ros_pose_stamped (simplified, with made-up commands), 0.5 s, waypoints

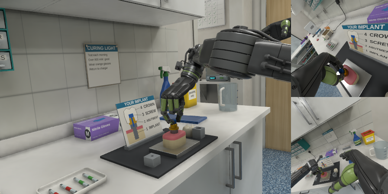R 479 -145 357, 9 89 -45, 99 -11 -2, 96, tips 15 -12 123, 21 106 124, 4 106 125, -13 107 122, -28 104 102. L 597 244 108, -1 0 -100, -21 -98 0, 13, tips 15 -34 124, 24 -62 126, 6 -60 125, -10 -41 66, -21 -39 59. Camera 77 753 292, 79 -60 -14, -61 -79 -7
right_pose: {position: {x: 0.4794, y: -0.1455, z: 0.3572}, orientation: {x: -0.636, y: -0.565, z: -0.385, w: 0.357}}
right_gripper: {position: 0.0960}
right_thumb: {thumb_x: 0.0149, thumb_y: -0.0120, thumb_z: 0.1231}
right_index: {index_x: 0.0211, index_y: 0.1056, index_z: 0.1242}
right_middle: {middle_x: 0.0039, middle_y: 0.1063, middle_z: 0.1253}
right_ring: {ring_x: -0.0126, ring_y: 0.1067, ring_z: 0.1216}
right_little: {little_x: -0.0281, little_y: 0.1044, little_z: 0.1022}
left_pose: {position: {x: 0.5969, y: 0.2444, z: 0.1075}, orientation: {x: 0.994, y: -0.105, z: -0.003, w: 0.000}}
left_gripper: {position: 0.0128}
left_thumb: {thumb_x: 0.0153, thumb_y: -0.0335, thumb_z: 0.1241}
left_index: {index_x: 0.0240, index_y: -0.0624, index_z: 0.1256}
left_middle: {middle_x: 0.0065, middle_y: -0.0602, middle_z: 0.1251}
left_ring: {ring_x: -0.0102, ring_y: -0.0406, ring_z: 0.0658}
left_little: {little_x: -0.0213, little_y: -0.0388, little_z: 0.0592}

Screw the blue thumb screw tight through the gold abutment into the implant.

right_pose: {position: {x: 0.4789, y: -0.1442, z: 0.3576}, orientation: {x: -0.636, y: -0.565, z: -0.385, w: 0.357}}
left_pose: {position: {x: 0.5965, y: 0.2476, z: 0.1072}, orientation: {x: 0.806, y: -0.592, z: -0.002, w: 0.005}}
left_gripper: {position: 0.0000}
left_thumb: {thumb_x: 0.0157, thumb_y: -0.0399, thumb_z: 0.1220}
left_index: {index_x: 0.0236, index_y: -0.0566, index_z: 0.1238}
left_middle: {middle_x: 0.0065, middle_y: -0.0564, middle_z: 0.1239}
left_ring: {ring_x: -0.0101, ring_y: -0.0405, ring_z: 0.0602}
left_little: {little_x: -0.0203, little_y: -0.0399, little_z: 0.0543}
